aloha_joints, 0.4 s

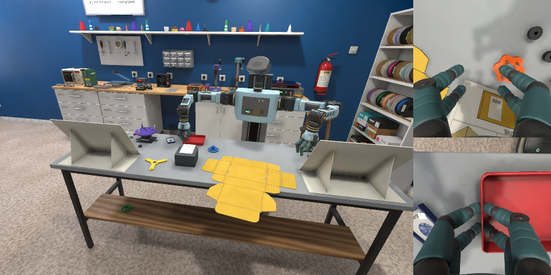R joints 95 91 -100 106 89 -85 -85, 394 -457 19, 0 0 -100, -18 98 0, 0, tips 19 -7 130, 19 7 131, -19 7 131, -19 -7 131. L joints 101 72 -96 104 97 -92 -28, 456 339 92, 1 -6 -100, -50 86 -5, 52, tips 19 33 131, 19 -35 131, -19 -35 131, -19 34 131. Torso joints 541. Base. Camera 1596 109 637, -86 -28 -42, -32 95 2
[1.770, 1.255, -1.672, 1.810, 1.697, -1.604, -0.485, 0.46, 0.019, 0.033, 0.131, 0.019, -0.035, 0.131, -0.019, -0.035, 0.131, -0.019, 0.034, 0.131, 1.655, 1.588, -1.740, 1.857, 1.549, -1.492, -1.486, 0.00, 0.019, -0.007, 0.130, 0.019, 0.007, 0.131, -0.019, 0.007, 0.131, -0.019, -0.007, 0.131, 0.541, 0.000, 0.000, 0.000]

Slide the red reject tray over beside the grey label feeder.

[1.734, 1.145, -1.648, 1.747, 1.783, -1.436, 0.034, 0.34, 0.019, 0.026, 0.131, 0.019, -0.027, 0.131, -0.019, -0.027, 0.131, -0.019, 0.027, 0.131, 1.652, 1.330, -1.756, 1.554, 1.588, -1.464, -1.533, 0.00, 0.019, 0.003, 0.126, 0.019, -0.011, 0.121, -0.019, -0.012, 0.120, -0.019, 0.011, 0.121, 0.543, 0.000, 0.000, 0.000]
